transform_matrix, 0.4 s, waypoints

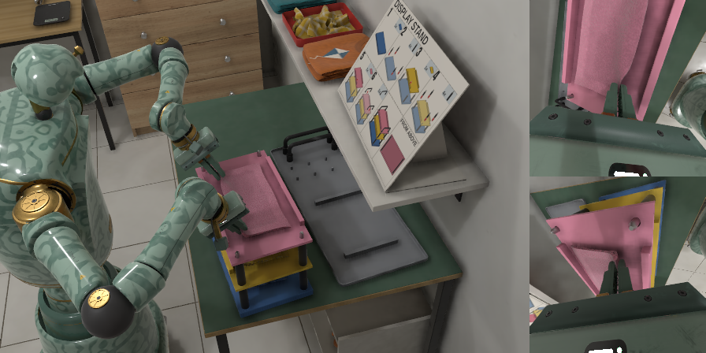R 501 -240 248, 41 30 -86, -88 -12 -45, 4. L 478 -37 249, 48 -18 -86, -88 -13 -46, 4. Base. Camera 448 -1158 1237, 10 73 -67, 98 -19 -7
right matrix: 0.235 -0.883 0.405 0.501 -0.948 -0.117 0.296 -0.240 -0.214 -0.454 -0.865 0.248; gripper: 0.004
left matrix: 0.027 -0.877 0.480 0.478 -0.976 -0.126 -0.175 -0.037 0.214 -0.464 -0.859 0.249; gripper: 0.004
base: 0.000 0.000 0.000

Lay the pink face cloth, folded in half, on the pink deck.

right matrix: 0.226 -0.889 0.399 0.501 -0.949 -0.109 0.295 -0.240 -0.218 -0.445 -0.868 0.248; gripper: 0.019
left matrix: 0.028 -0.879 0.476 0.478 -0.977 -0.124 -0.172 -0.037 0.210 -0.461 -0.862 0.249; gripper: 0.019
